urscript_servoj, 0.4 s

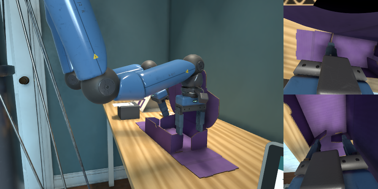R joints -10 11 93 2 -104 -80, 497 -137 79, 2 3 -100, 100 0 2, 73. L joints -20 4 100 -8 -83 19, 517 85 79, 38 0 -93, 0 -100 -1, 0. Torso joints 719. Base. Camera 111 -692 309, 34 93 -16, 94 -35 0
servoj([-0.1722, 0.1982, 1.6314, 0.0279, -1.8134, -1.3901]) # right
rq_move(58) # right
servoj([-0.3514, 0.0686, 1.7441, -0.1337, -1.4511, 0.3393]) # left
rq_move(255) # left
set_torso([0.719])
set_base([0.000, 0.000, 0.0000])

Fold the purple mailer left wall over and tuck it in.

servoj([-0.1706, 0.2059, 1.5867, 0.0459, -1.7892, -1.4016]) # right
rq_move(54) # right
servoj([-0.1879, 0.0688, 1.8111, -0.0190, -1.6485, 0.1939]) # left
set_torso([0.718])
set_base([0.000, 0.000, 0.0006])
